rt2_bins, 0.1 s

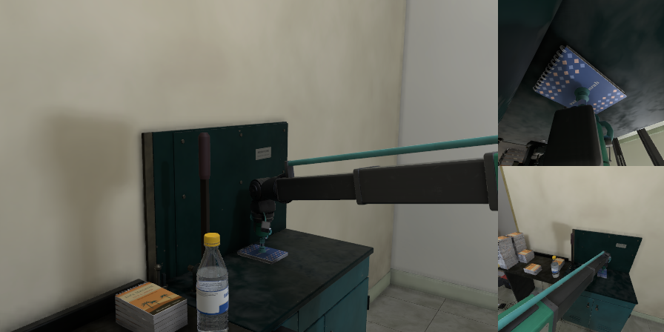R 984 322 10, 0 0 -100, 0 -100 0, 0. Camera -194 727 475, 94 -29 -16, -29 -96 0

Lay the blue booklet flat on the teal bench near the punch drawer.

0 127 128 133 128 128 128 255
